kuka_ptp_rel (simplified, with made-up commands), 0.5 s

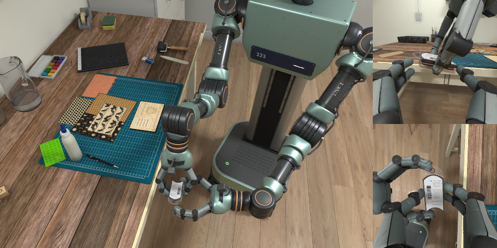R joints 48 -12 74 -3 -101 75, 690 -110 62, 36 15 -92, 38 -93 -1, 34, tips 0 -27 145, 12 23 146, -12 23 146. L joints 38 -12 51 80 -60 -2, 689 -90 48, 38 -92 -3, -93 -38 -2, 84, tips 0 52 145, 12 -50 147, -12 -49 146. Torso joints 533. Camera 1040 124 833, -58 -33 -75, -49 87 0

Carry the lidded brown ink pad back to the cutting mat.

R: PTP_REL {A1 0.02, A2 0.07, A3 -0.08, A4 0.09, A5 0.05, A6 0.01}
R: GRIP(18.6)
L: PTP_REL {A1 -6.34, A2 4.73, A3 11.62, A4 1.00, A5 -4.24, A6 5.32}
L: GRIP(84.1)
